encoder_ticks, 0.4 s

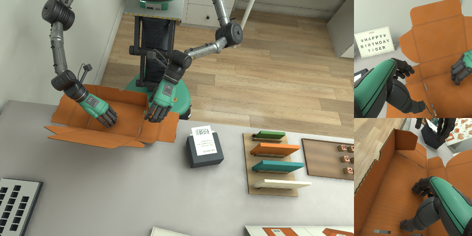R joints 56 32 -52 68 82 -66 -52, 573 -135 868, 2 -3 -100, 31 95 -2, 77, tips 15 1 124, 21 93 125, 4 92 125, -13 93 121, -27 93 108. L joints 38 33 -39 104 32 -59 55, 568 63 961, 15 -46 -88, -99 -3 -15, 73, tips 15 -3 124, 21 -90 126, 4 -91 125, -12 -92 122, -28 -93 108. Torso joints 299. Base. Camera 964 166 1689, -45 1 -89, -9 99 6
2688,2407,1452,2826,2977,1297,1458,77,15,1,124,21,93,125,4,92,125,-13,93,121,-27,93,108,2485,2419,1601,3233,2411,1378,2668,73,15,-3,124,21,-90,126,4,-91,125,-12,-92,122,-28,-93,108,299,0,0,2048

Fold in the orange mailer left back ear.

2696,2385,1431,2788,2959,1287,1460,83,15,1,124,21,92,125,3,106,126,-12,93,121,-27,94,108,2501,2434,1618,3165,2530,1411,2590,72,15,-3,124,21,-91,125,4,-91,125,-12,-92,122,-28,-94,107,298,0,0,2048
